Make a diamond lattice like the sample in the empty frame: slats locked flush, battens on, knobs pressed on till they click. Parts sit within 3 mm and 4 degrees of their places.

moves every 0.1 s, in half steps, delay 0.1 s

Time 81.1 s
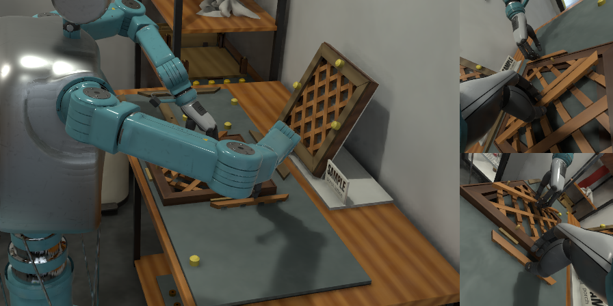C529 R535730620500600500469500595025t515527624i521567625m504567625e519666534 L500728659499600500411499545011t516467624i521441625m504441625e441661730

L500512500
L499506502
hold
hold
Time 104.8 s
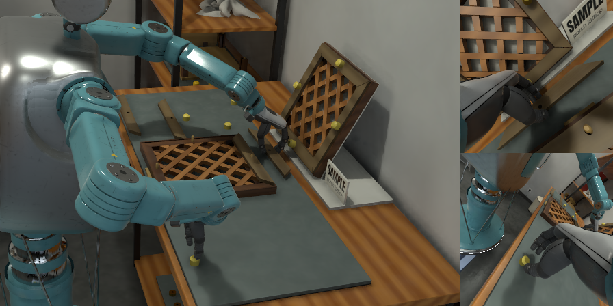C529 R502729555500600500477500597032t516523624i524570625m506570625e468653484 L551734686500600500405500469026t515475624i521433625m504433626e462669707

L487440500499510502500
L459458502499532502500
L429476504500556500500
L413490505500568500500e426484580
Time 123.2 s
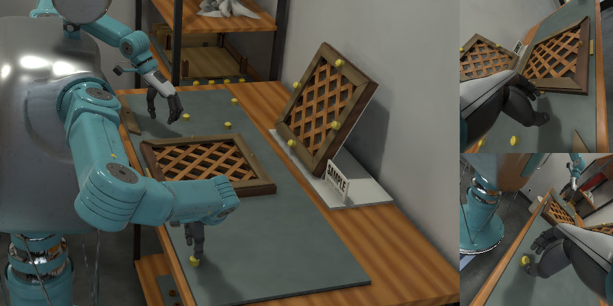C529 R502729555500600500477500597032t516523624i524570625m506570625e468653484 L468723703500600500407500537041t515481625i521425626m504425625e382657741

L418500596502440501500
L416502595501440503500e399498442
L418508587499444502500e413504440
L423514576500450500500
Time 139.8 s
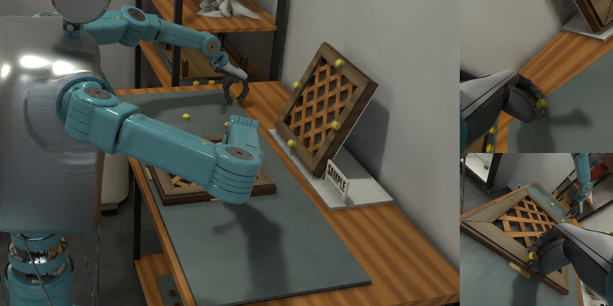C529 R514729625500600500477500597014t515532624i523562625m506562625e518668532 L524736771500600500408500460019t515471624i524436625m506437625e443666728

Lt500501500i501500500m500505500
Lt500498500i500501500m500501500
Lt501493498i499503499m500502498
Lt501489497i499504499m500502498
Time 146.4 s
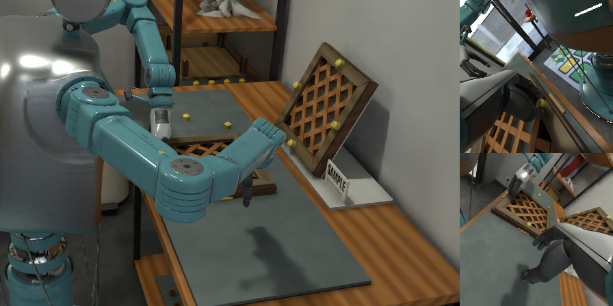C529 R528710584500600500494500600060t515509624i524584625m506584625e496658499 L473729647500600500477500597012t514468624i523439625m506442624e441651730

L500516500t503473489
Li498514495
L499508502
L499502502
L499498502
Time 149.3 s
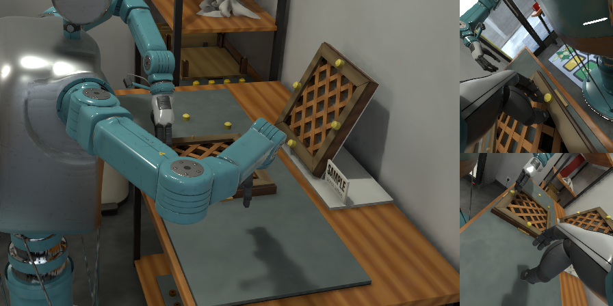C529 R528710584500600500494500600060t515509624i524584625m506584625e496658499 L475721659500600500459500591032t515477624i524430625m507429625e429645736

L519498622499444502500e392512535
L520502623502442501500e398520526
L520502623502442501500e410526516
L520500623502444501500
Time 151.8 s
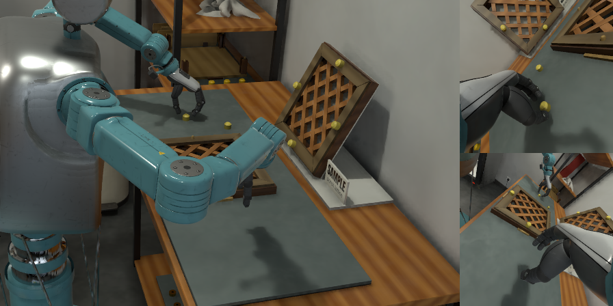C529 R528710584500600500494500600060t515509624i524584625m506584625e496658499 L487734734500600500400500494032t515477624i524430625m507429625e397655743

L500510500i500505500
Lt500496500i500505500m500505500
Lt500496500i500505500m500505500
Li500505500m500505500
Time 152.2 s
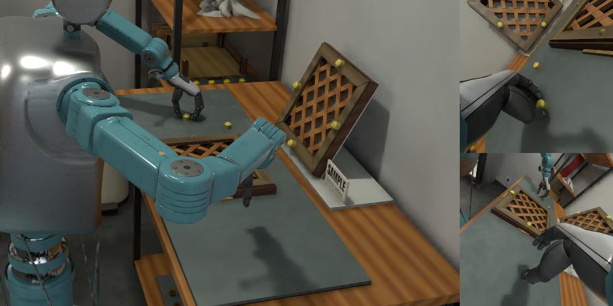C529 R528710584500600500494500600060t515509624i524584625m506584625e496658499 L487737734500600500400500494022t515472624i524435625m507435625e398656743

Lt500496500i500505500m500505500
Lt500501500i500501500m500502500
Lt500495499i500502499m500501499
Lt501490497i499504498m499503498
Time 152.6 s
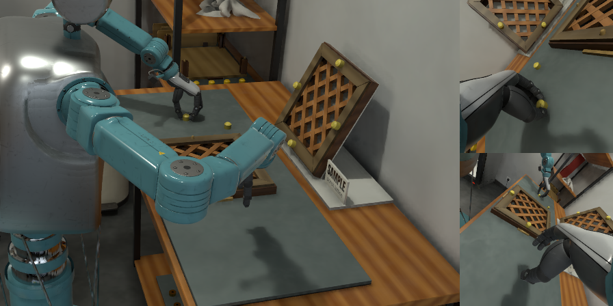C529 R528710584500600500494500600060t515509624i524584625m506584625e496658499 L487736734500600500400500494017t515471625i524439626m507439626e398656743

Lt501486496i499506498m499505498
L500498500
L500480500i499507498m500505498
L500460500
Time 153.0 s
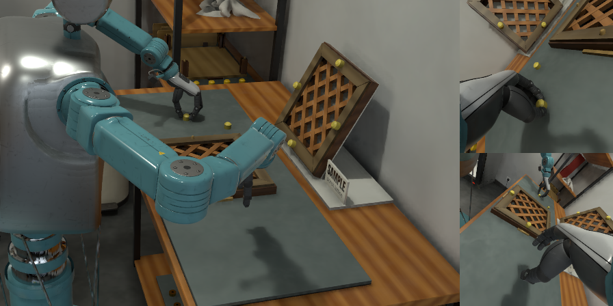C529 R528710584500600500494500600060t515509624i524584625m506584625e496658499 L487736734500600500400500494014t515468624i524439625m506439625e398656743

L500450500m500505498
L500450496
L504450478
L507456454e507484499
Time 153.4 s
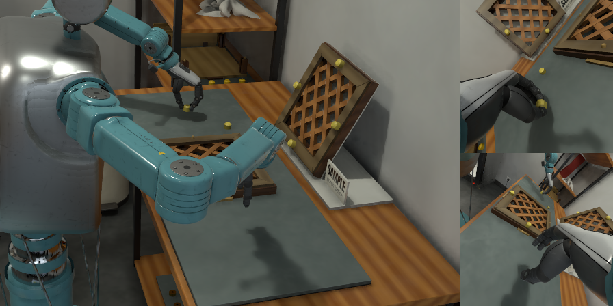C529 R528710584500600500494500600060t515509624i524584625m506584625e496658499 L487727734500600500400500494014t515468624i524439625m506440625e395654743

L513472422e524484501
L518490398e547490500
L520502385e563494499
L519500383
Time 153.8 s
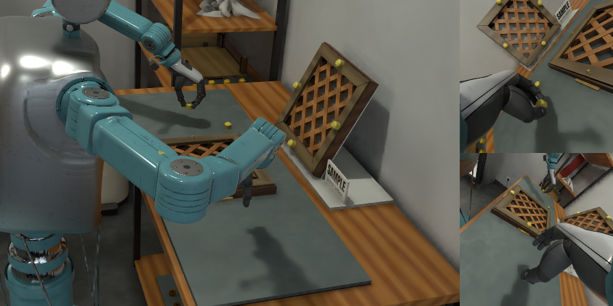C529 R528710584500600500494500600060t515509624i524584625m506584625e496658499 L489721719500600500400500494013t515468624i524439625m506440625e400651743

L518500384
L516502392
L512514424
L507524459
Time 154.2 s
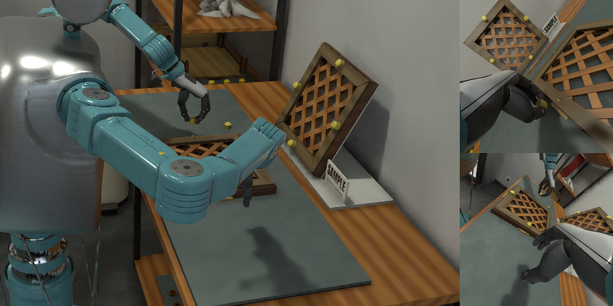C529 R528710584500600500494500600060t515509624i524584625m506584625e496658499 L493721695500600500400500494014t515468624i524439625m506440625e416651741

L502524486
L501516498
L500508500
L500506500
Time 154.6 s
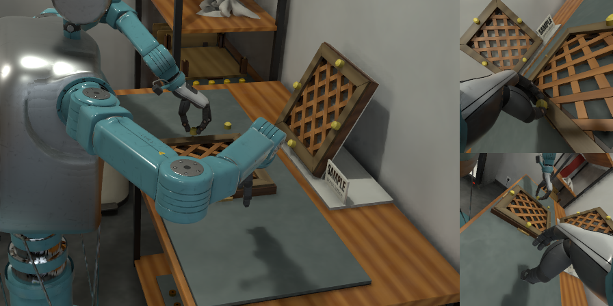C529 R528710584500600500494500600060t515509624i524584625m506584625e496658499 L494725689500600500400500494014t515468624i524439625m506440625e422654739

hold
hold
Lt503489497i498508497
hold
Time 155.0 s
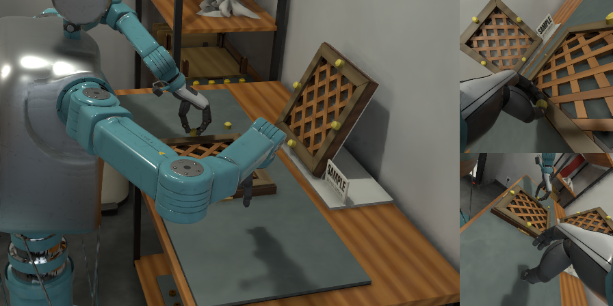C529 R528710584500600500494500600060t515509624i524584625m506584625e496658499 L494726689500600500400500494014t515468624i524439625m506440625e422654739

hold
L497502501
L496504503
L497508501
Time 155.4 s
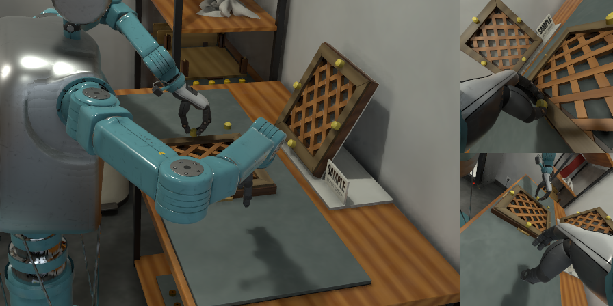C529 R528710584500600500494500600060t515509624i524584625m506584625e496658499 L494726689500600500400500494014t516469624i524439625m506440625e422654739

L500510500e503500499
L500510500e506500496
L500506500
L500504500t501488497
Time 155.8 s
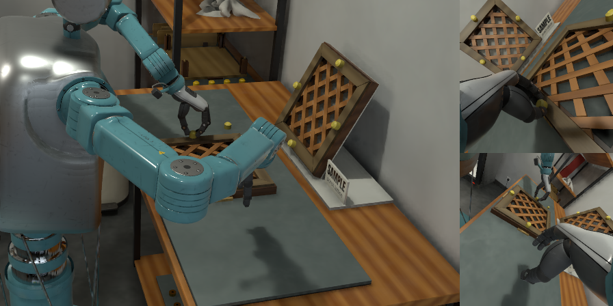C529 R528710584500600500494500600060t515509624i524584625m506584625e496658499 L494728690500600500400500494014t516469624i524439625m506440625e422655739

hold
hold
hold
L500504500t502481494i498511497m500507497
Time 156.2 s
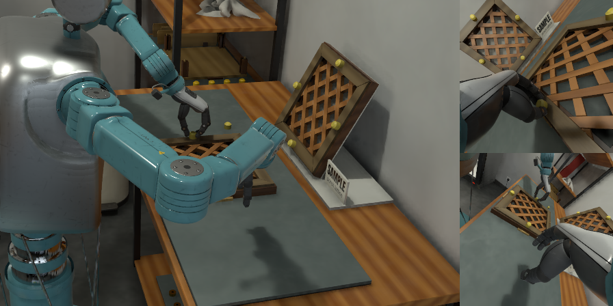C529 R528710584500600500494500600060t515509624i524584625m506584625e496658499 L494728690500600500400500494014t515469624i524439625m506440625e422655739

L500510500t502474490i497515495m500511495
L500514500
L498516499t503473489i497515494m499512495
L500516500
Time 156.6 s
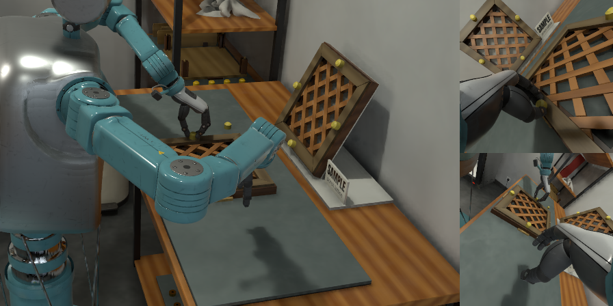C529 R528710584500600500494500600060t515509624i524584625m506584625e496658499 L494729690501600500400500494013t515468624i524440625m507441624e422656739

hold
L499510502
L497504501
L499500502
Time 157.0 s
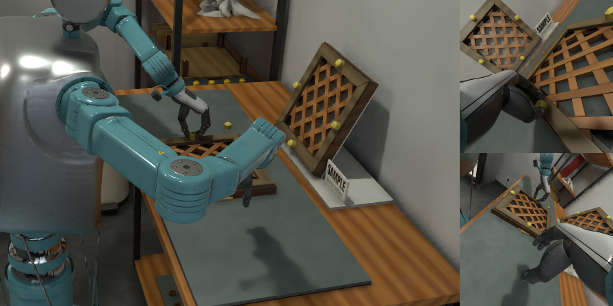C529 R528710584500600500494500600060t515509624i524584625m506584625e496658499 L494729689501600500400501494012t514469624i523441625m505441624e422656739

L499496502
hold
L500496500
hold
hold
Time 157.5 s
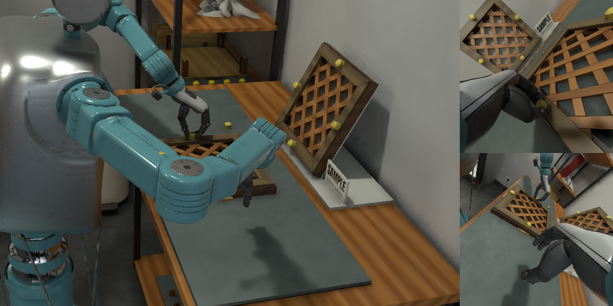C529 R528710584500600500494500600060t515509624i524584625m506584625e496658499 L494729690500600500400500494013t514469624i523441625m505441625e422656739

Lt502485496i499507498m500506498
Lt500499500i500501500m500501500
Lt500501500i500499500m500499500
Lt500501500i500499500m500498500
Lt500501499i500498499m500498499
Lt500502499i500497499m500497499
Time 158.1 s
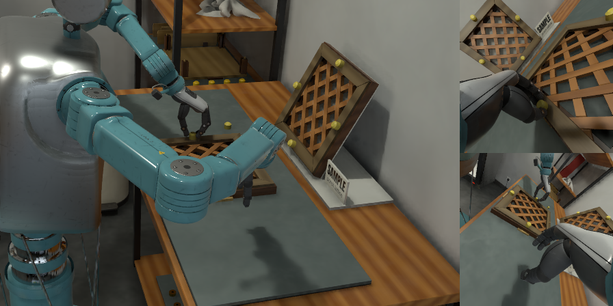C529 R528710584500600500494500600060t515509624i524584625m506584625e496658499 L494728690500600500400500494018t514471625i524438626m505439625e422655739

Lt500507500i500491500m500492500
Lt501506500
Lt501503501m501494501
Li500499500
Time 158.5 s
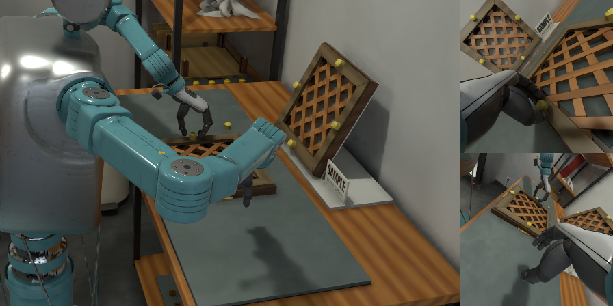C529 R528710584500600500494500600060t515509624i524584625m506584625e496658499 L494728690500600500400500494031t515477624i524430625m505431625e422655739

hold
hold
L500490500
L500468500
L512460517
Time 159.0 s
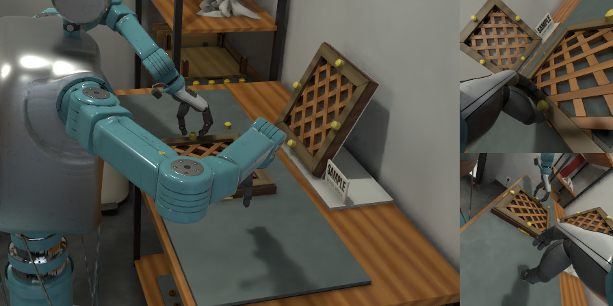C529 R528710584500600500494500600060t515509624i524584625m506584625e496658499 L494727689500600500400500494032t515477625i524430625m506430626e422655739

L533468547e490472502
L552480572
L564490589
L569498596
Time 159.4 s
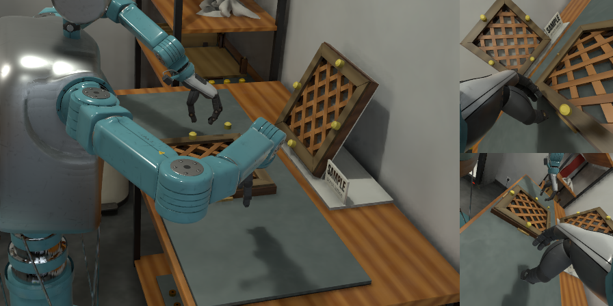C529 R528710584500600500494500600060t515509624i524584625m506584625e496658499 L503721703500600500400500494032t515477625i524430625m506430626e420650740

L569500596
L564510589e532498489
L557524576e537506487
L538534554
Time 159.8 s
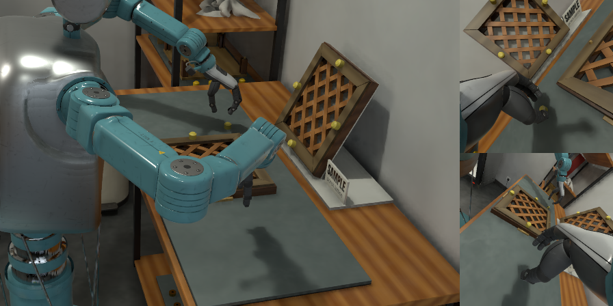C529 R528710584500600500494500600060t515509624i524584625m506584625e496658499 L516722720500600499400499494032t515477625i524430625m506430626e425649738

L518536527
L504526506
L498516499
L500508500
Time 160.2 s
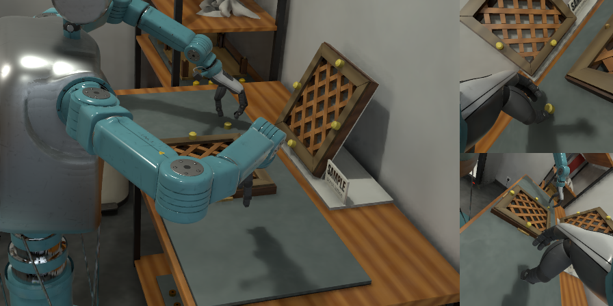C529 R528710584500600500494500600060t515509624i524584625m506584625e496658499 L519728725500600500400500494032t515477625i524430625m506430626e429652737

L500504500
hold
hold
hold
L500514500
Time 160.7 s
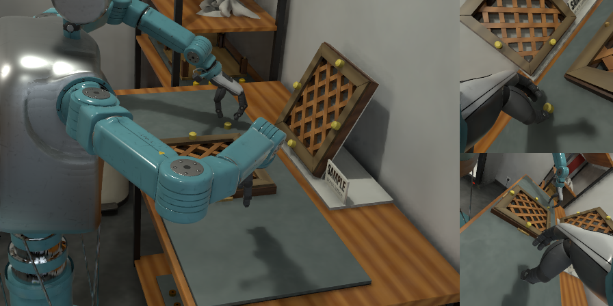C529 R528710584500600500494500600060t515509624i524584625m506584625e496658499 L519729725500600500400500494032t515477625i524430625m506430626e429653737

L500528500
L500534500
L500528500t500495500i500502500m500503500
L500518500t500493500i500505500m500505500
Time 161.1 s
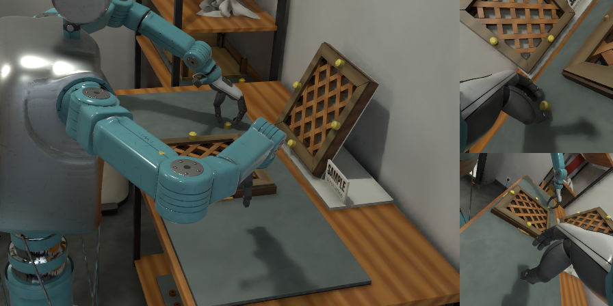C529 R528710584500600500494500600060t515509624i524584625m506584625e496658499 L519734725500600500400500494032t515477625i524430625m506430626e430655736

L500510500t500493500m500506500
Lt500494500i500505500m500506500
Lt500494500i500505500m500506500
Lt500494500i500505500m500506500
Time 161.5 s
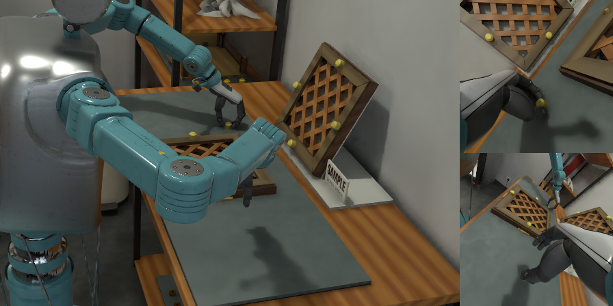C529 R528710584500600500494500600060t515509624i524584625m506584625e496658499 L519737725500600500400500494019t515469625i524435625m506436626e431657736

Lt500496499i500501500m500502499
Lt501491497i499502499m500503498
Lt501486495i499505498m500505497
Lt501486495i499506498m500506497
